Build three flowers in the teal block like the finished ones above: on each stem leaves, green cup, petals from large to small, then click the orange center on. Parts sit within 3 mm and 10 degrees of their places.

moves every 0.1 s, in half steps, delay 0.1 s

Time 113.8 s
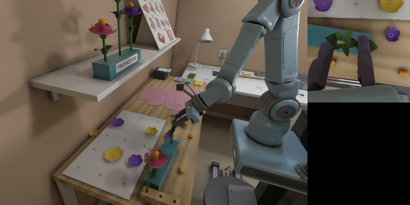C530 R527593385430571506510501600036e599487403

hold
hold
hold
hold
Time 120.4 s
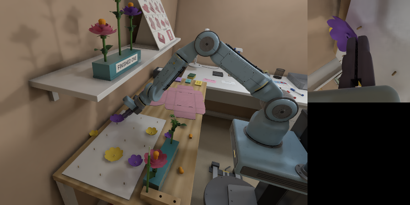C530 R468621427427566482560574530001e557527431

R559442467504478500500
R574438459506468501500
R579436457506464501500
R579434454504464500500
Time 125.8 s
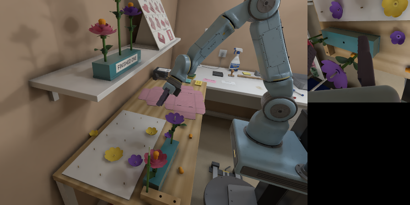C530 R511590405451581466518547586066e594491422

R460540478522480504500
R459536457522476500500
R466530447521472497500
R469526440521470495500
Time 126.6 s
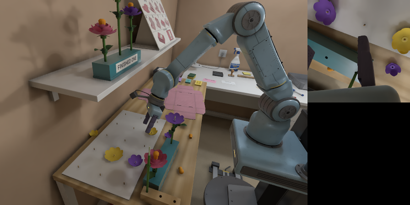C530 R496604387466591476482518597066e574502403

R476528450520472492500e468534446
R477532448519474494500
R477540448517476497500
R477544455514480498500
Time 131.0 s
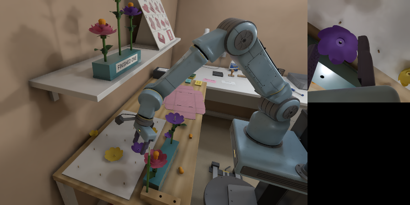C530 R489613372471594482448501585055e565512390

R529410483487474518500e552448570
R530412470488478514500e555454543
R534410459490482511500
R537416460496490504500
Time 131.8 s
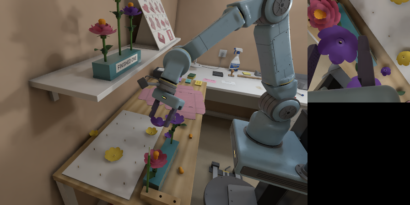C530 R505576363465587466430500572055e590491400

R556480568515514483500
R552500579515514483500
R547516577514512485500
R532530558510510489500
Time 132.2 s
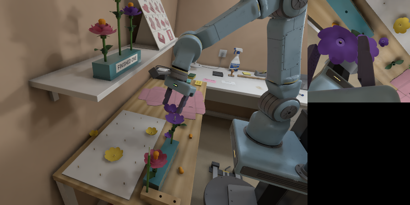C530 R517571376473594479437500578055e601486399

R521538539506506492500
R508534520
R503522508501502498500
R502510501
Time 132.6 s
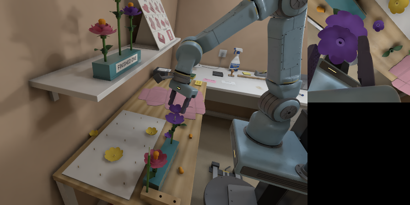C530 R521578386478596484441499580055e601486400

hold
hold
hold
R500504500500498500500
R500510500
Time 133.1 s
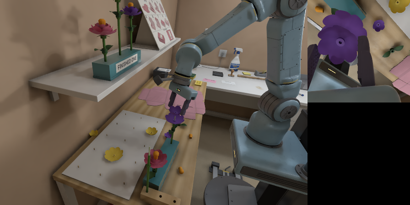C530 R522580386478596485441499581055e601486400

R499512502
R500512500
R500512500
R500514500
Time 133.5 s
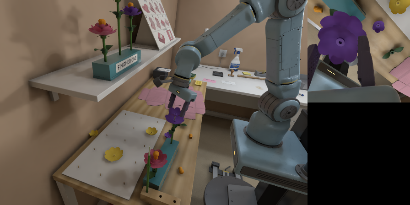C530 R522582386478596485441499580055e599487400

R499518502
R497520501
R497516501
R498510499
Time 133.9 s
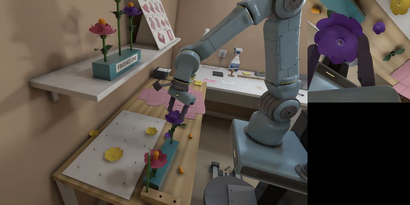C530 R521586386478596485441499580055e597488400

R500504500
hold
hold
hold
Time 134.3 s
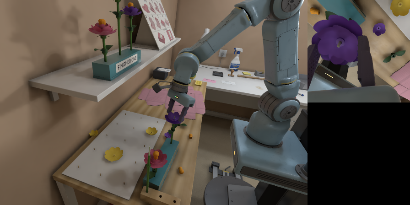C530 R521587386478596485441499580055e596488400

R500500500500500500503
hold
R500500500500500500511
hold
hold
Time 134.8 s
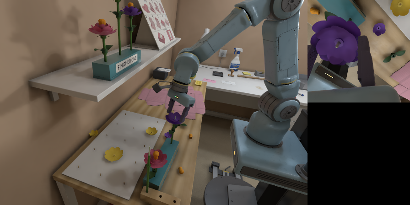C530 R521587386478596485441499580064e596488400

hold
R499498502
R498492504
R498484508
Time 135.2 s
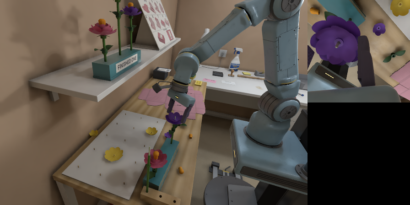C530 R521587386478596485441499580066e596488400

R505474509
R509466509
R509462513500496500500
R506470519499492502500
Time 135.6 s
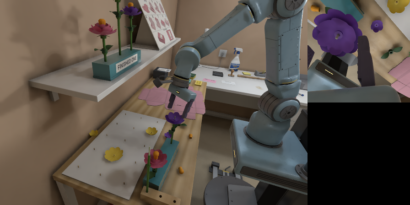C530 R522581388478596485440499580066e600487401

R504486529496486503500
R503502535496478504480
R498518541496472504500
R498528541493468505500
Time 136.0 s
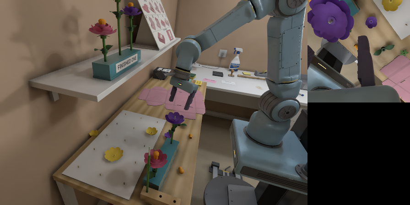C530 R523578394478595480432499573064e603485405

R498536541493466505500
R497538537493466505500e469516549
R497546528491466505500
R497552523489468504500
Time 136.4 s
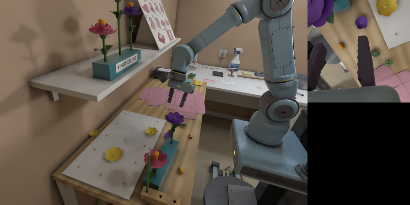C530 R522585402480593470416499554046e597488414

R498558513489468504500
R497564505488468505500
R496574504485468504500
R496576504483470503500
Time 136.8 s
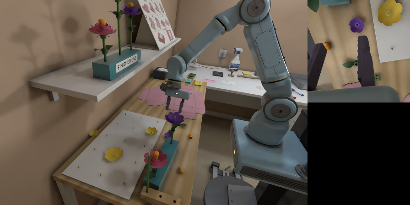C530 R522598405486590458405500532046e587495425

R494576504483472503500
R495568502486474502500
R496560500490480502500
R496550498493486501500
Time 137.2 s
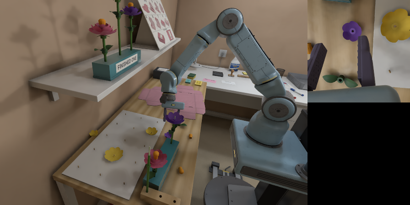C530 R520614406495583445401501510046e575509439

R497534496496492500500
R500520496
R499508497
hold
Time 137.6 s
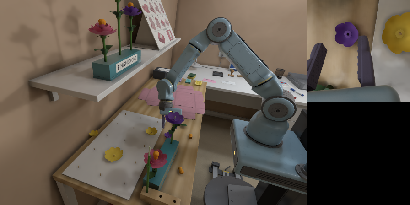C530 R520622406498581442400500503046e570516443

R500500500
hold
R500502500
R499510497
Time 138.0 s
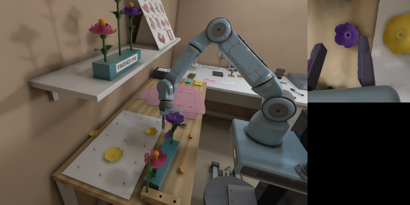C530 R520622405498581442400500503046e570517443

R501518494501498498500
R501522489
R501522489
R502520492
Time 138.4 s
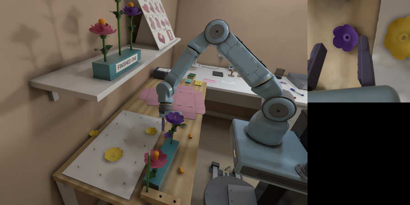C530 R520625404500582442400501502046e568519443

R504516493
R503510495
R504504497
R503502499
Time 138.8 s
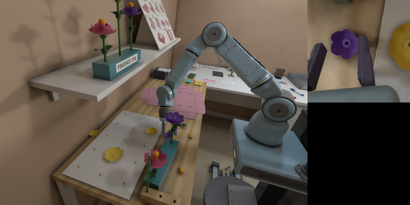C530 R520629403499582442400501502046e566521443

hold
hold
R500500500500500500490
hold
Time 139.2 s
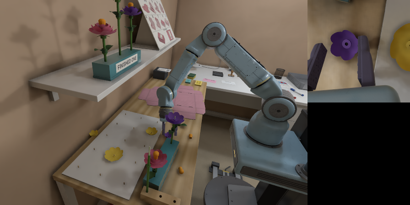C530 R521629402499582442400501502046e566521443

hold
R500500500500500500497
hold
hold
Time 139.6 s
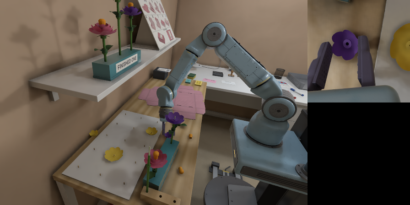C530 R521629402499582442400501502036e566521443

hold
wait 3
R498484499
R498472499
R500478500e513486502
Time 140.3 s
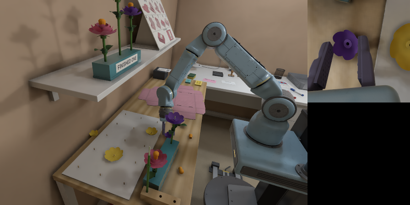C530 R520628402500582442400501503036e566520443

hold
hold
hold
R500490500
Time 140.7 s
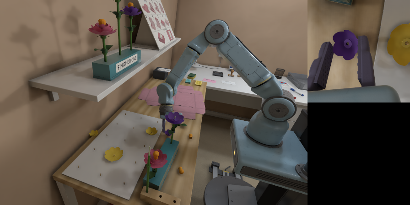C530 R521625402499582442400501502035e568518443

R501480503500502500500
R502462510499506502500
R505446518497510501500
R509426522496518500500
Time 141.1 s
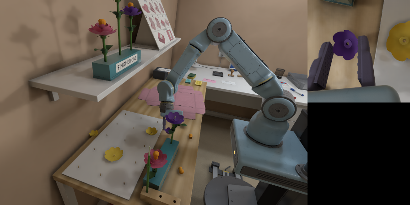C530 R521621403498582442400501504035e571515442

R513414520496524500500
R513404511496526500500
R511400496497526501500
R508404479499522502500
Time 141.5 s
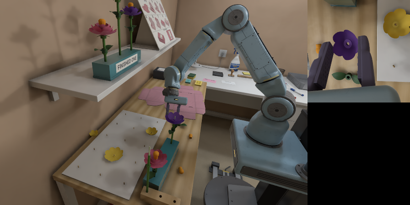C530 R523603407488580441402501521035e584502440

R504410464500518500500
R498420445501516498500
R493432432503514499500
R492452427503512499500
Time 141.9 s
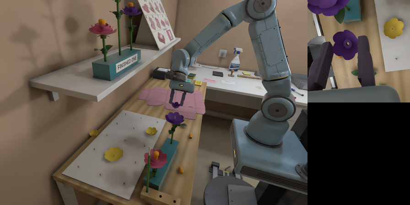C530 R524583400480580444406501535035e597491427

R490472430503510499500
R490494444
R493510456
R496516476500500500500
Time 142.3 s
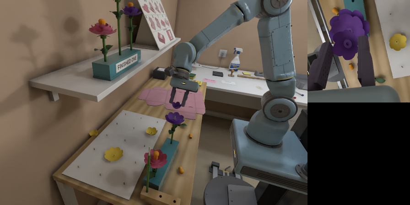C530 R522576385476581447409501542035e600487418

R498516490
hold
hold
hold
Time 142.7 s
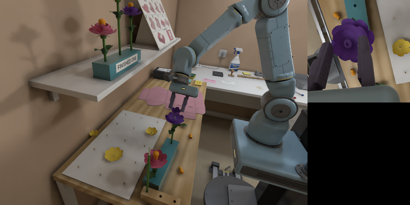C530 R522579382476581447409501542035e598488417

R499506502502500501500
R499512502
R500514500e493506510
R500512500
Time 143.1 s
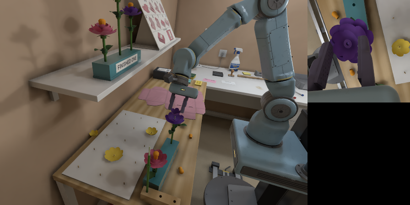C530 R522581382476582448409500542035e597489417

R501512503
R500510500
R500508500
R498506499
